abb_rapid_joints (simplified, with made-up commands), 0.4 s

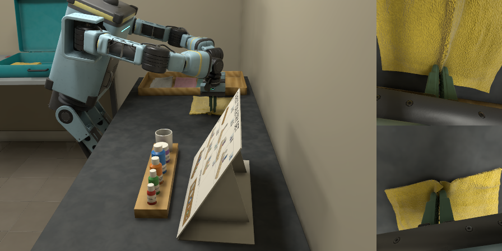R joints 104 28 -97 76 -96 76 -39, 577 -172 22, 0 1 -100, -100 3 0, 4. L joints 99 5 -88 59 77 -82 -38, 582 20 22, 1 -1 -100, -100 3 -1, 4. Torso joints 431. Base. Camera 593 -1735 624, -8 91 -40, 100 7 -2
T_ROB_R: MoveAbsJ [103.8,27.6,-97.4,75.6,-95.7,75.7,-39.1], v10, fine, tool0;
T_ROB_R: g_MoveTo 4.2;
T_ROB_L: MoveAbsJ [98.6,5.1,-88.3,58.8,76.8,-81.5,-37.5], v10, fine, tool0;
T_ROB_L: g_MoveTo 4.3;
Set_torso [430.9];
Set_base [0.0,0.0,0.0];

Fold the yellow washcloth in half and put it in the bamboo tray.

T_ROB_R: MoveAbsJ [108.1,28.5,-95.7,78.3,-93.4,80.9,-38.1], v150, fine, tool0;
T_ROB_R: g_MoveTo 3.0;
T_ROB_L: MoveAbsJ [102.3,6.5,-85.7,62.5,78.4,-86.5,-36.0], v150, fine, tool0;
T_ROB_L: g_MoveTo 1.4;
Set_base [-0.1,0.1,0.0];
